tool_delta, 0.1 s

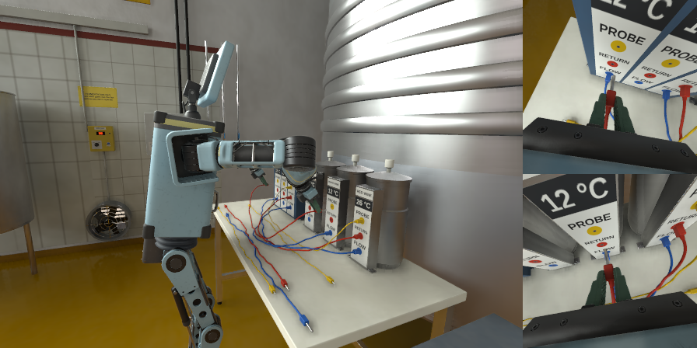R 253 355 1066, 53 83 19, 34 0 -94, 15. L 29 366 1632, 51 83 24, 42 0 -91, 15. Base. Camera 546, 0 18 98, 100 -1 0

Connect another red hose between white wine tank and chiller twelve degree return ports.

R487487537501500500485 L494496533496500505485 B500500500
